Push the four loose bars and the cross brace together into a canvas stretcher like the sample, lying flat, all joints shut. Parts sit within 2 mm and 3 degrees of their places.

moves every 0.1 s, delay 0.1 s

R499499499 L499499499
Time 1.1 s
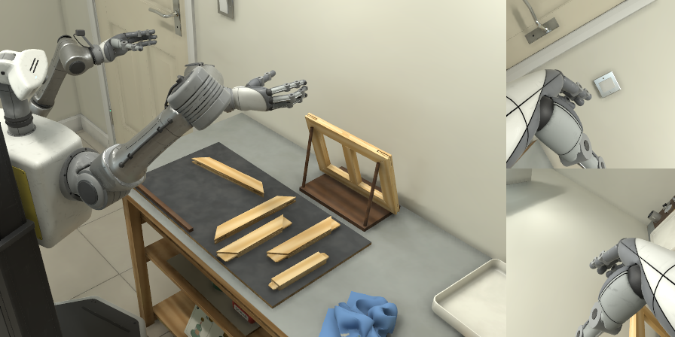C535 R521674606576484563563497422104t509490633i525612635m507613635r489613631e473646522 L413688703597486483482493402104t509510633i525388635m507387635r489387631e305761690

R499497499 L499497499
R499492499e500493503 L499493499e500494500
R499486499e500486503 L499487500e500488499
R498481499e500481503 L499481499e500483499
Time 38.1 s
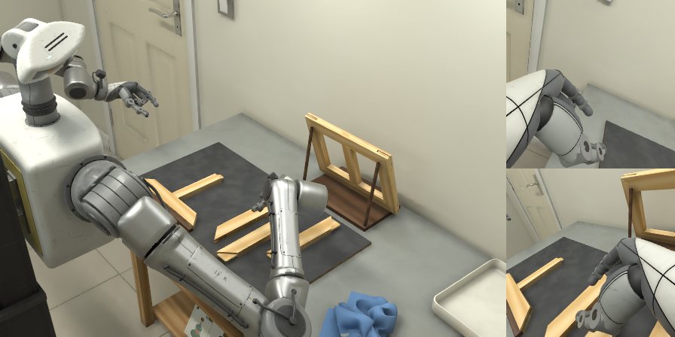C535 R506740560433568529539500592026t514521634i516580635m507547580r489543571e512726437 L418730667578557474468500405029t514480634i516418635m507453581r489457571e299661633

R527492464501517502500
R527492464501518502500
R526493464502518502500
R525493465502518502500
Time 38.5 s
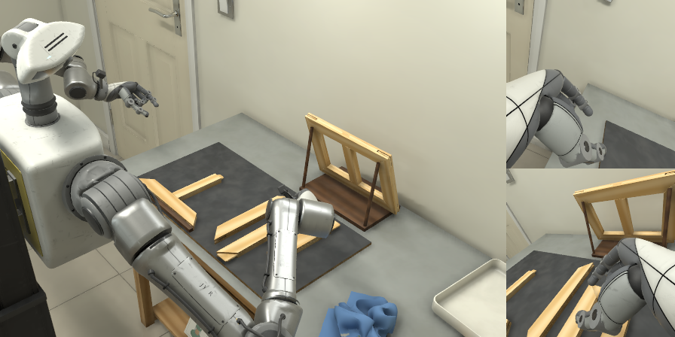C535 R519737545441565547563500578026t514521634i516580635m507547580r489543571e504721419 L418730667578557474468500405029t514480634i516418635m507453581r489457571e299661633

R526493465502518502500
R526494465502518502500
R526494465502518501500e474506481
R526494465502518501500
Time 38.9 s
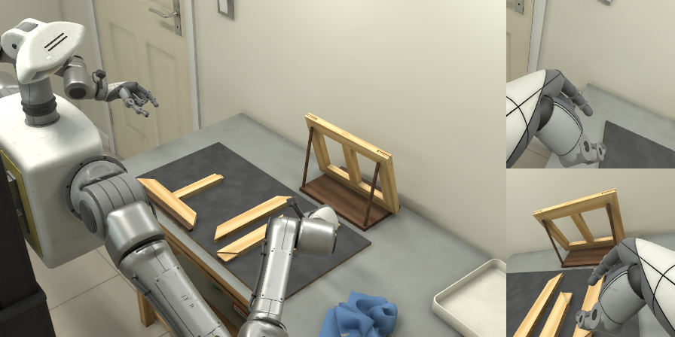C535 R531733531454562564581500558026t514521634i516580635m507547580r489543571e493719405 L418730667578557474468500405029t514480634i516418635m507453581r489457571e299661633

R526495465502519501500
R526495466502519501500
R526495466502519501500
R523497469502517501500
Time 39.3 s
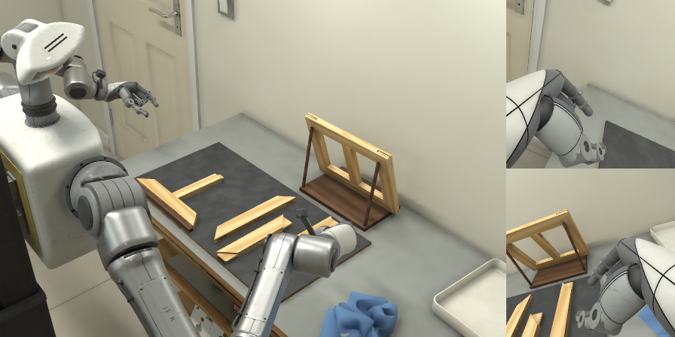C535 R543731517473559576594500534026t514521634i516580635m507547580r489543571e482723399 L418729667578557474468500405029t514480634i516418635m507453581r489457571e299661633

R518498475502513500500
R512499483501509500500
hold
R501500498
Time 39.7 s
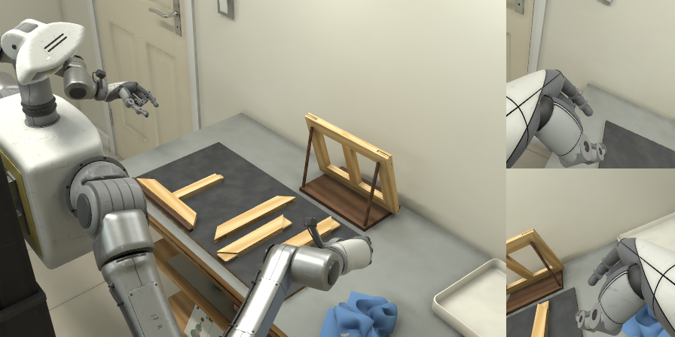C535 R552729506488557581599500515026t514521634i516580635m507547580r489543571e475727398 L418729667578557474468500405029t514480634i516418635m507453581r489457571e299661633

hold
hold
hold
L501497499497498498500
L503495498493496495500
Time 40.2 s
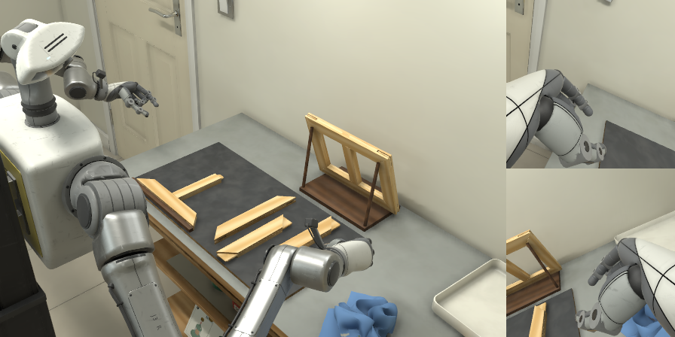C535 R552729506489557581599500514026t514521634i516580635m507547580r489543571e475728398 L418729667578557474469499405029t514480634i516418635m507453581r489457571e299661633

L505492497487494492500
L508489497481491489500
L510486497475488485500
L511484498470486482500
